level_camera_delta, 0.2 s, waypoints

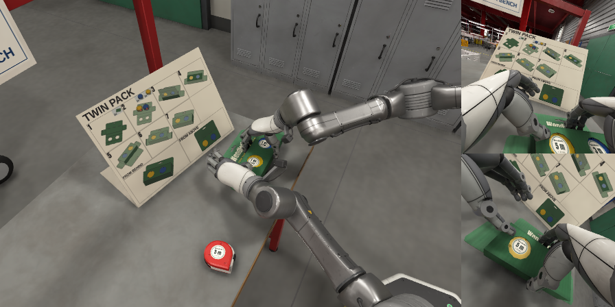R 96 745 654, 8 100 -3, -89 8 46, 80, tips 11 5 134, 25 101 135, 7 101 135, -11 100 131. L 3 704 592, 0 55 83, 96 24 -16, 83, tips 11 -1 134, 25 -100 136, 6 -101 136, -12 -100 131. Base. Camera 1618, 0 75 66, 100 0 0

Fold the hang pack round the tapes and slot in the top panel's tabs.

R499501500500501500481t501523499i499486501m500492500r500494500 L500503501500500500499t500500500i500499500m500500500r500500500 B500500500
